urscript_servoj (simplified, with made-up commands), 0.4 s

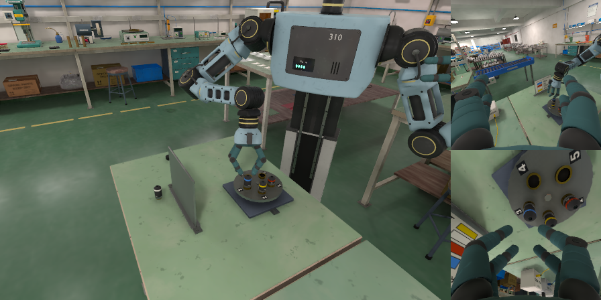R joints 26 48 -59 133 -145 86 131, 356 -111 131, 27 15 -95, -48 88 0, 38, tips 18 -28 131, 19 26 131, -19 20 129, -19 -20 129. L joints -1 22 61 135 -57 99 -128, 309 290 476, 49 -87 -7, -87 -48 -16, 112, tips 19 66 131, 19 -66 131, -19 -66 131, -19 66 131. Torso joints 795. Base. Camera 975 134 596, -76 -40 -51, -47 88 2
right: servoj([0.4580, 0.8304, -1.0243, 2.3294, -2.5230, 1.5081, 2.2829])
right: rq_move(168)
right: set_thumb([0.018, -0.028, 0.131])
right: set_index([0.019, 0.026, 0.131])
right: set_middle([-0.019, 0.020, 0.129])
right: set_ring([-0.019, -0.020, 0.129])
left: servoj([-0.0201, 0.3838, 1.0609, 2.3483, -1.0028, 1.7261, -2.2304])
left: rq_move(0)
left: set_thumb([0.019, 0.066, 0.131])
left: set_index([0.019, -0.066, 0.131])
left: set_middle([-0.019, -0.066, 0.131])
left: set_ring([-0.019, 0.066, 0.131])
set_torso([0.795])
set_base([0.000, 0.000, 0.0000])

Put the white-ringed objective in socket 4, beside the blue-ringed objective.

right: servoj([0.6423, 0.9912, -0.8451, 2.2432, -2.0679, 1.5034, 1.7491])
right: rq_move(165)
right: set_index([0.019, 0.028, 0.131])
right: set_middle([-0.019, 0.027, 0.131])
right: set_ring([-0.019, -0.027, 0.131])
set_base([0.000, 0.000, -0.0003])
